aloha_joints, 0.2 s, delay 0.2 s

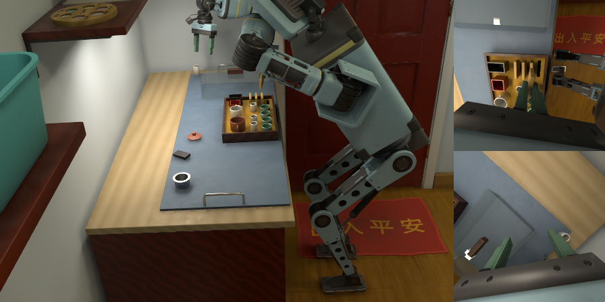R joints 139 56 -89 76 -77 95 -32, 593 -396 171, 13 19 -97, 81 -58 -1, 73. L joints 149 -2 -85 105 110 -89 6, 335 -93 164, 10 -2 -100, -98 19 -10, 8. Torso joints 312. Base. Camera 359 1755 931, 7 -85 -52, -100 -3 -7
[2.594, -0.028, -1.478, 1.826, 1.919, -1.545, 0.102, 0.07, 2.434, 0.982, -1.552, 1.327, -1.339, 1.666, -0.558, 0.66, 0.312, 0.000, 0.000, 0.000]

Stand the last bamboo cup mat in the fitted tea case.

[2.508, -0.066, -1.571, 1.857, 1.910, -1.454, 0.336, 0.00, 2.441, 0.771, -1.657, 0.803, -1.477, 1.763, -0.708, 0.66, 0.311, 0.000, 0.000, 0.000]
